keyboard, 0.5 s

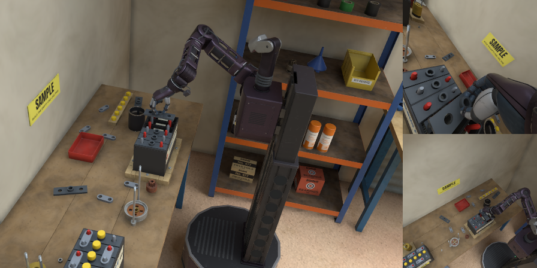R -46 983 1450, 0 100 0, -98 0 -20, 18, tips 12 24 105, 19 54 105, 5 53 105, -9 36 47, -18 35 43. Base. Camera 2011, 8 59 80, 99 -13 0

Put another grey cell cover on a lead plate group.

> f26 s1 x15
